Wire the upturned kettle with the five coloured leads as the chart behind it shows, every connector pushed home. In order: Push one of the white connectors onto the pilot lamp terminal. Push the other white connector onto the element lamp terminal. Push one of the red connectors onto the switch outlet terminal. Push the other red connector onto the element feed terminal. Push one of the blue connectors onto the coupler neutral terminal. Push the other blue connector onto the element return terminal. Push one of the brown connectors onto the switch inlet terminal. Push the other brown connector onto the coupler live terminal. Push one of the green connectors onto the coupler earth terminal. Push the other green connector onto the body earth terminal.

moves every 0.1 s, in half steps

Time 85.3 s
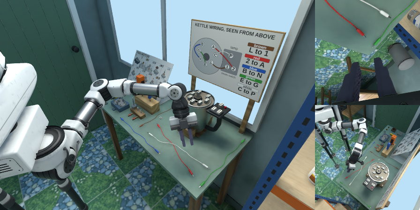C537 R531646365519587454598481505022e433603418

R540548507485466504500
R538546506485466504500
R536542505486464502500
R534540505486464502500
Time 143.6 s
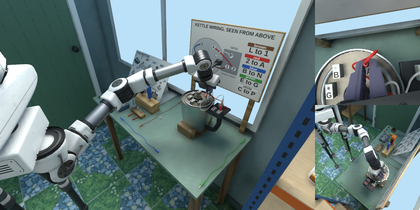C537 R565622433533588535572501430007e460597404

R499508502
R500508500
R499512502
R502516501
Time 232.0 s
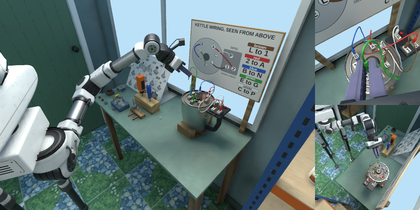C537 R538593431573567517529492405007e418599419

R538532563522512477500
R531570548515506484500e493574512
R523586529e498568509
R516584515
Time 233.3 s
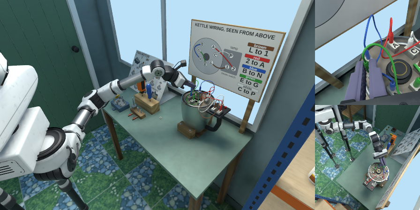C537 R547618442581556520524500403007e417620421

R500510500
R500510500501500498500
R500510500
R500510500
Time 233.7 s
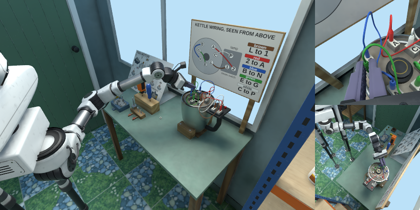C537 R547620442581555520524500403007e416622421

R500510500
R500510500
R500512500
R500514500
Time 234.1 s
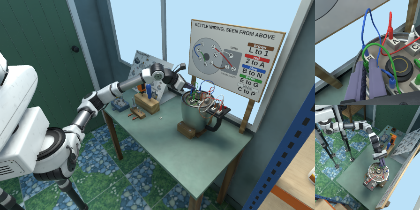C537 R547622442581555520524500403007e415623421

R500518500
R502520501
R502520501
R502524501
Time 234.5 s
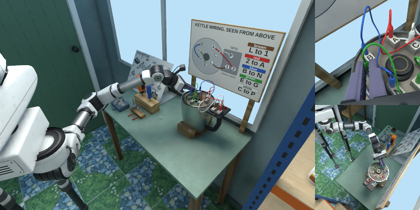C537 R547623442582553520524501403007e415624421

R502528501
R502532501
R502536501
R502536501
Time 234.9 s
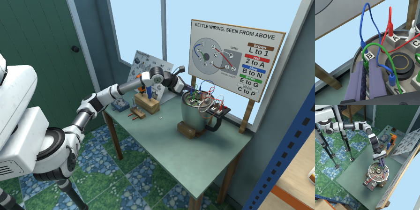C537 R547624442583552521524501403007e414626421

R502538501
R502542501
R503548502
R503552502
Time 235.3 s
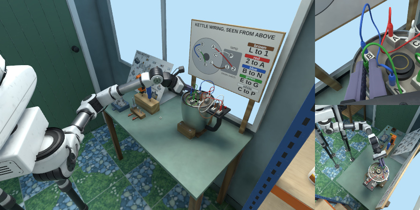C537 R547624442584550521524501403007e414627421

R503558502
R505506504499500502500
hold
hold
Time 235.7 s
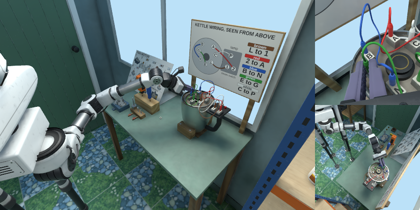C537 R547624442584550520523500403007e413627421

hold
hold
hold
R502502501500500500500
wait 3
R500500500
hold
hold
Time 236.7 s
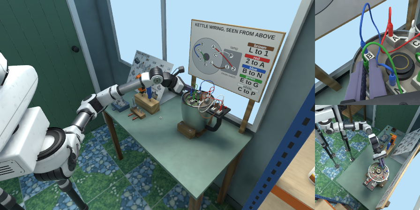C537 R547624442584551520523500403007e413626421

hold
R500500500500500500510
R500500500500500500506
hold
hold
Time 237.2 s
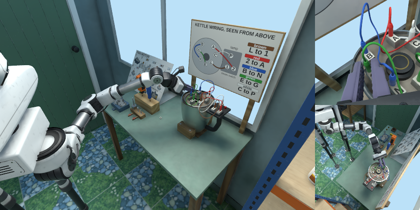C537 R547624442584551520523500403013e413626421

hold
R496488499
R491468498
R479444495
R470424490
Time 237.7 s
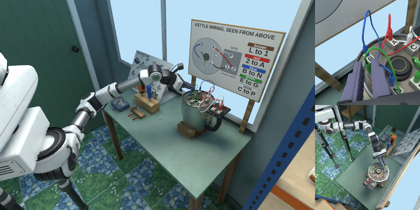C537 R545619442584551520523500403013e412623421

R459426475500494503500
R453442455498486506500
R456472432494478511500
R465498417491472516540
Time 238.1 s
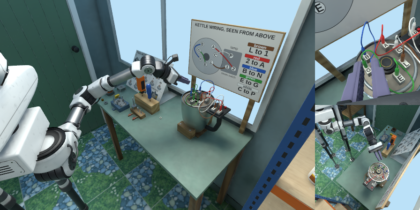C537 R536607433580554526532500405013e407613421

R473508405490472517540e515446494
R476500405491474516540
R478490416493478512540
R478484429494480511540
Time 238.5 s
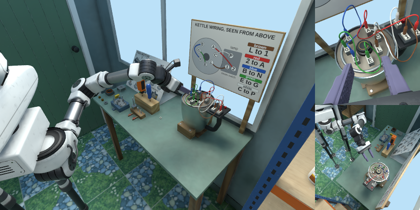C537 R531606415568564537549498413051e410601419

R482484444496484509540
R485488454497488508540
R490494470496494505530
R495498486498498503500
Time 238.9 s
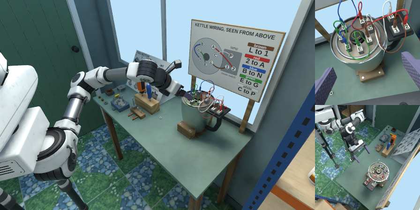C537 R527604405561568541556499417102e414593417

hold
hold
R500500500
hold
